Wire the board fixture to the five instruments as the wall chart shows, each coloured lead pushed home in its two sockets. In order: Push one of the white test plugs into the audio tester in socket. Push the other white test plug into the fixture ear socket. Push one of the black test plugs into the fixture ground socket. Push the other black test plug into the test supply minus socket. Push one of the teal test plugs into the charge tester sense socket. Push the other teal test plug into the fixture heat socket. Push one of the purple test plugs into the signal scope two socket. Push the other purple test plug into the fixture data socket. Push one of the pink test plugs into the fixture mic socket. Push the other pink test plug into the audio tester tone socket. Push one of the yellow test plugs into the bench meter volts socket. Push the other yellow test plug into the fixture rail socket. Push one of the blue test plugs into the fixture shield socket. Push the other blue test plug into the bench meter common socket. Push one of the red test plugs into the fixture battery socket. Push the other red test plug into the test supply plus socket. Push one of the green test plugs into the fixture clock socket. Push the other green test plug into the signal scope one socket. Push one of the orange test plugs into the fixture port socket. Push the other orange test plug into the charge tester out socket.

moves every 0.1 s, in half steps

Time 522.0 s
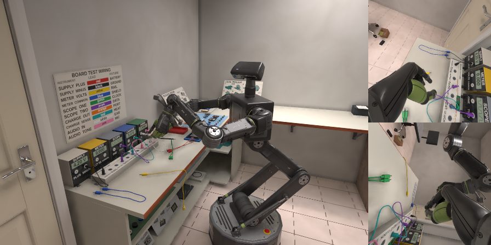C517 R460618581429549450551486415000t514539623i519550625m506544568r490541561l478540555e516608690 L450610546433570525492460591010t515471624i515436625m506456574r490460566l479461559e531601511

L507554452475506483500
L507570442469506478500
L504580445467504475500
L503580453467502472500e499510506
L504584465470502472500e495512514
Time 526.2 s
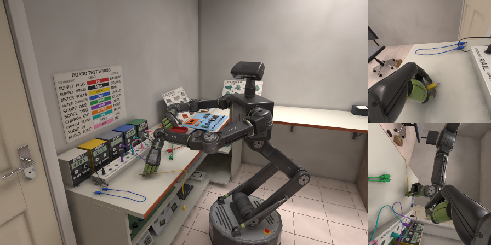C517 R460618581429549450551486415000t514539623i519550625m506544568r490541561l478540555e516608690 L442656528460591496495502600009t515470625i515436625m506456574r490460566l479461559e529612520

Ri500502500
Ri500502500 Lt499501500
Ri500502500
Ri500502500
Ri500502500 Lt499501500
Ri500502500
Ri500502500
Ri500502500
Ri500502500 Lt499495500i500504500
Ri500502500
Ri500502500 Lt499494500i500505500
Ri500502500 Lt499494499i500505500
Ri500502500 Lt499494499i500505500
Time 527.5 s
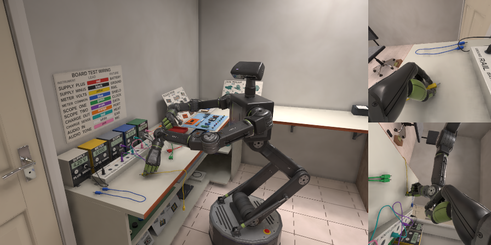C517 R460618582429549450551486415000t514539623i519550625m506544568r490541561l478540555e516608690 L442656528460591496495502600003t516466625i516441626m506456574r490460566l479461559e529612520

Ri500502500 Lt499498500i500502500
Ri500502500 Lt500493498i501506498m500500499r500499499
Ri500502500 Lt501487495i502512495m500500497r500500497l500500498
Ri500502500 Lt501482493i503516493l501500497
Ri500502500 Lt501485495i502514495m500500497r500500497
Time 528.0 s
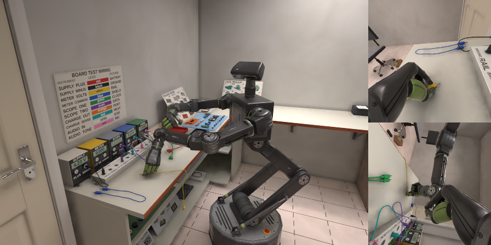C517 R460618581429549450551486415000t514539623i519550625m506544568r490541561l478540555e516608690 L442656527460591496495502600000t516464624i516443625m506456572r490460564l479461557e529612520

Ri500502500 Lt500491497i501508497m500500497r500500497l501499497
Ri500502500 Lt500493498i501506498m500500497r500500497
Ri500502500 Lm500500497r500500497l500500498
Ri500502500 Lm500500497r500500497l500500498
Ri500502500 Lm500500497l500500498
Ri500502500
Ri500502500 Lm500500497r500499499l500499499
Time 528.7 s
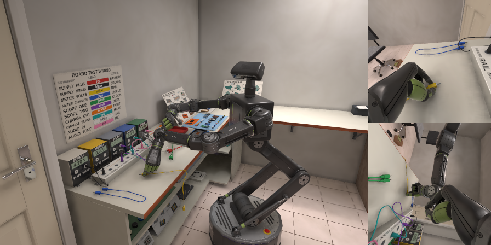C517 R460618581429549450551486415000t514539623i519550625m506544568r490541561l478540555e516608690 L442656527460591496495502600001t516464624i516442625m506456566r490460559l479460553e529612520

Ri500502500
R503498500i500502500 L503496500
R504496502i500502500 L503492500r499499499
R505494506i500502500 L503486500498502501500
R504492509i500502500 L504480499500502503500
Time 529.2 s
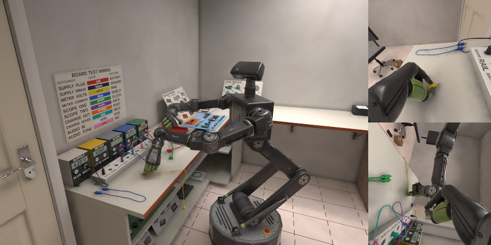C517 R460618582429549450551486415000t514539623i519550625m506544568r490541561l478540555e516608691 L442655527459591496496503600001t515464624i516442625m507456564r490459557l478459552e530612520

R505490511i500502500 L507474500501502504500
R508488514i500502500 L509468498501504504500
R507486517i500502500 L515462497501506504500
R507486520i500502500 L519456499500506507500
R509486523i500502500 L522452496500506507500
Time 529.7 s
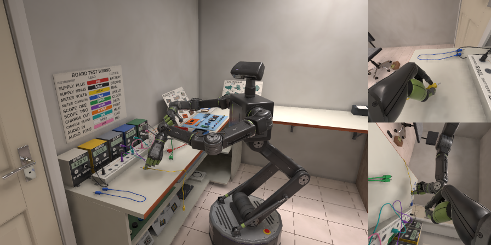C517 R462615587429549450551486415000t514539623i519550625m506544568r490541561l478540555e518607694 L445645527454589498500502600001t515464624i516442625m507456564r490459557l478459552e532610513

R511484525i500502500 L526446495502508509500
R512482526i500502500 L531442495500508510500e521484457
R511482529i500502500 L535438494500508510500t501493498i501508497m500499500r500499499e522478456
R511482532i500502500 L538432494501510512500t502491498i502510497m500499499l500499499e526476454
R512482533i500502500 L541428495502512513500t502489497i502511496
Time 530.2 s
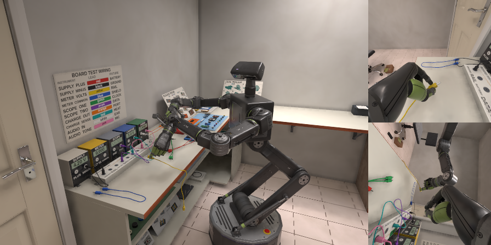C517 R464611594429549450551486415000t514539623i519549625m506544568r490541561l478540555e522606701 L453630526447585503507501600001t516465624i516442625m507455564r490458557l478459552e538605501

R514482532i500502500 L544426492502512513500t502487496i502512496r500499499
R514484532i500502500 L546424491501512512500t501486495i502514495
R511484532i500502500 L546424491499512513500t501484494i502515494
R510486530i500502500 L545426494501512514500m500500499
R510488530i500502500 L545426494502512513500e532476466
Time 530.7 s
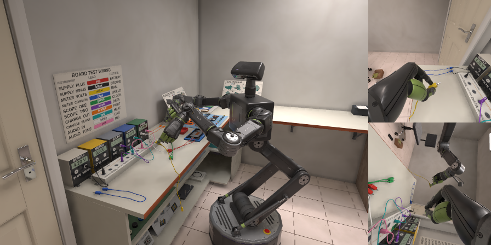C517 R467607604429549450551486415000t514539623i519550625m506544568r490541561l478540555e527605707 L466608524436576512520502598000t516464624i516442625m507455563r490457556l478458551e547601490

R510488530i500502500 L542424494501512512500t502485495e529474472
R511488529i500502500 L541422495501510512500t502487496i503514495e525474477
R511490529i500502500 L538422497501510512500t501492497i501509497r500499499e523472481
R511490529i500502500 L533418498502512513500t501494498i501507498e521472482
R510492527i500502500 L530420498501512512500m500500501r500500501e518474487
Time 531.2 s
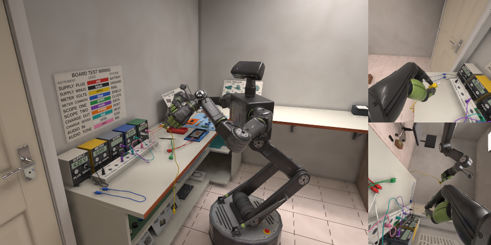C517 R470605612429549450551486415000t514539623i519550625m506544568r490541561l478540555e532604713 L475587523429568520530503595001t516465624i516442625m507455562r490457556l478458551e554593483

R510494527i500502500 L529418499501510512500e515474489
R510490527i500502500 L526414498501510512500i501507498e511468495
R511494529i500502500 L522416499501510512500e508472497
R510494527i500502500 L520414500501508512500e503470500
R510494527i500502500 L518414501500508510500e499464506
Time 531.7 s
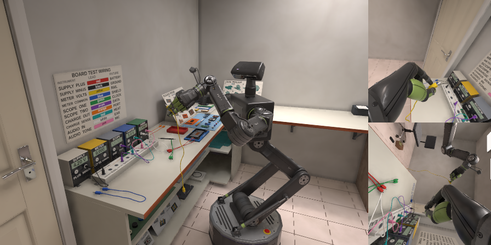C517 R473603620429549450551486415000t514539623i519550625m506544568r490541561l478540555e538603718 L481563523425560526537506593001t516465624i516442625m507455563r490457557l478458551e557585481

R510496527i500502500 L516416501502508509500
R509496526i500502500 L513414501502508509500
R509496526i500502500 L512414499500506507500
R511498525i500502500 L510416500500504507500
R509496523i500502500 L508422501502504506500
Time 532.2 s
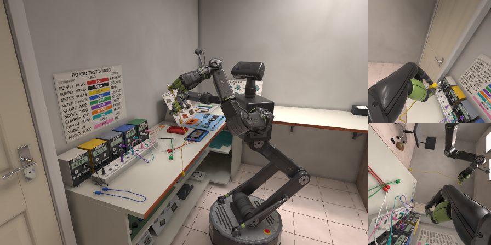C517 R475603626429549450551486415000t514539623i519550625m506544568r490541561l478540555e544602722 L483542523423556531542508590001t516465624i516442625m507455563r490457557l478458551e555575485

R508496521i500502500 L507428502501504504500
R507498520i500502500e518490511 L506436501e497460517
R506498515i500502500 L504442499500502503500e501462514
R507496512i500502500 L504448499
R507498512i500502500 L503456500
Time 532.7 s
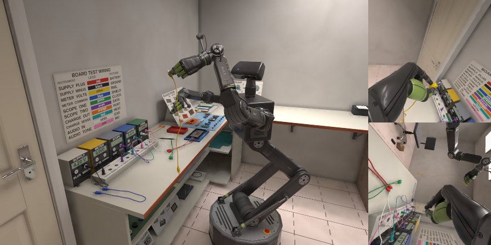C517 R476603631429549450551486415000t514539623i519550625m506544568r490541561l478540555e548601724 L484524524423554533544509589001t516465624i516442625m507455563r490457557l478458551e554564490

R505498511i500502500 L503462500
R504496509i500502500 L503470500
R504496505i500502500 L504476499
R502498503i500502500 L503484498501500502500
Ri500502500 L502490499
